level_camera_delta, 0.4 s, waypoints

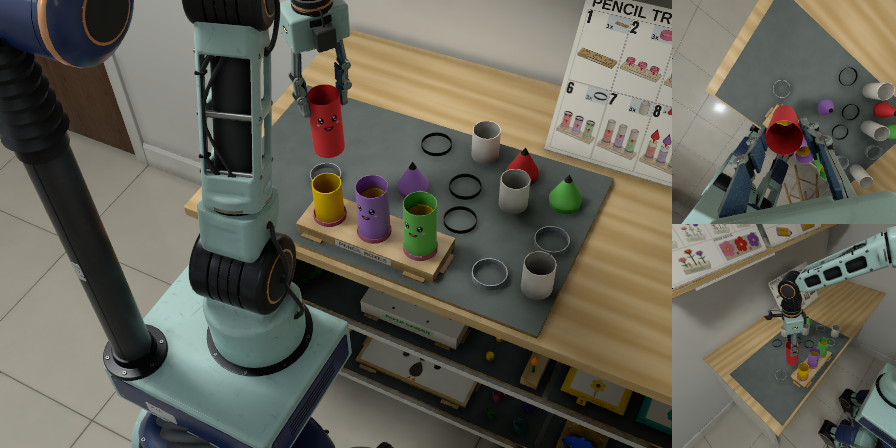R -96 935 1118, 0 100 0, 92 0 40, 54. Base. Camera 1189, -6 74 67, 100 8 0

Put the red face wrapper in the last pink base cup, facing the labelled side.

R497500460500557500498
